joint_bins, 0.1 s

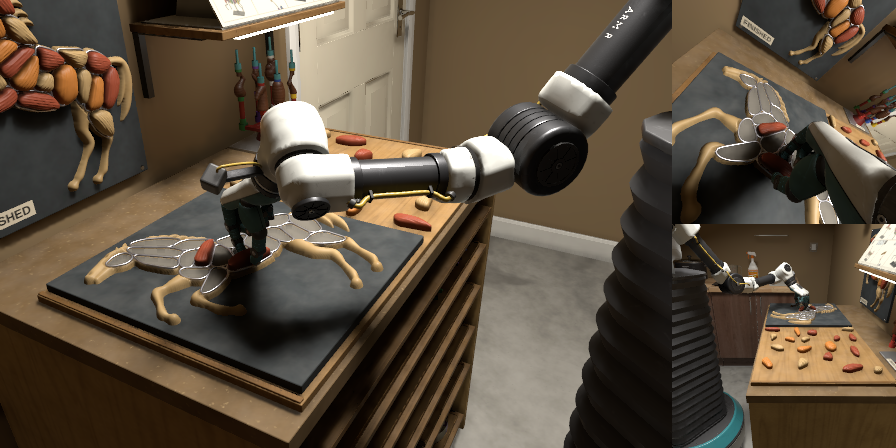R joints 30 7 66 -29 -81 69, 546 -386 51, 0 0 -100, 33 -94 0, 9, tips 15 30 124, 15 66 125, 6 43 70, -10 40 62, -21 39 56. Torso joints 443. Base. Camera 684 309 471, -32 -82 -47, -93 37 -1

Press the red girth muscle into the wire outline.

128 128 130 128 126 127 0 128 128 128 128 128 128 128 128 127 128 128 127 128 128 128 128 128 128 128
